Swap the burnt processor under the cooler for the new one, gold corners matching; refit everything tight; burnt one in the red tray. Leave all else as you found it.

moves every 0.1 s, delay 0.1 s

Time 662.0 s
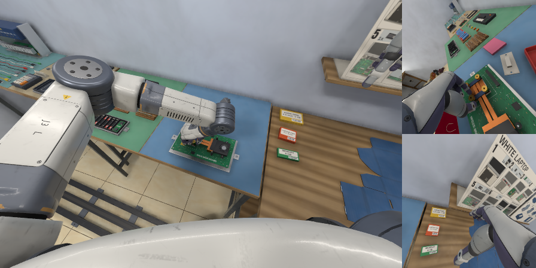C554 R605549333500600500573500569096t515488623i521606624m504606625r487607622l472604602e639538263 L494625334500600500595500470007t515469625i516437625m506456574r490460566l479461559e441549318 E495554

Li500505500
Lt500498499i500501499
Lt500494498i500505498m500500499r500500499l500500499
Lt501489497i501509497m500500497r500500497l501500497
Lt501488497i501511497
Lm500500497r500500497l501499497
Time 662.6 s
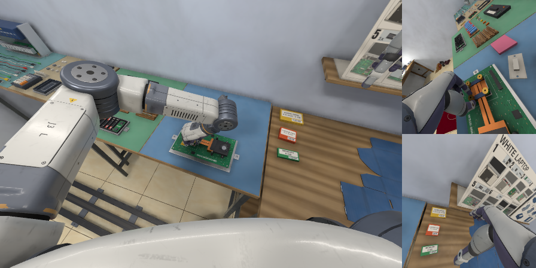C554 R606549333500600500572500569096t515488623i521606624m504606625r487607622l472604602e639538263 L494625334500600500597500476003t514466624i516440625m506456573r490460564l479461558e443551318 E495554

Re500500500 Lm500500497r500500497e503491500
Lt502489496i502510496m500500497l500500498e507484500
L500500500500503500500m500500497r500500497l500500498e507479499
L500500500500522500500e496483499
L500500500500546500500i501510497m500500497r499499497l500499498e480489499
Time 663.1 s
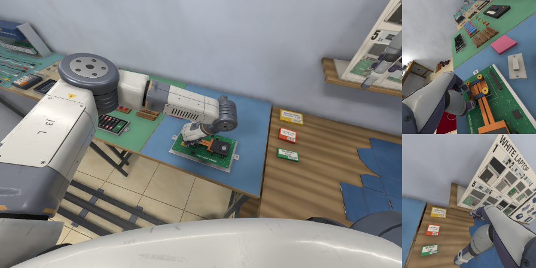C554 R606549333500600500573500569096t515488623i521606624m504606625r487607622l472604602e639538263 L494626334500600500597500475002t515466624i516441625m506456568r491460560l479460554e445546318 E495554

L499499501500561500500
L499500500500564500500m500500497l500499498e468473494
L500500500500565500500e463467491
L501500500499566500500t500489497m500499498r500499499l500499499
L500499500499566500500e452478484
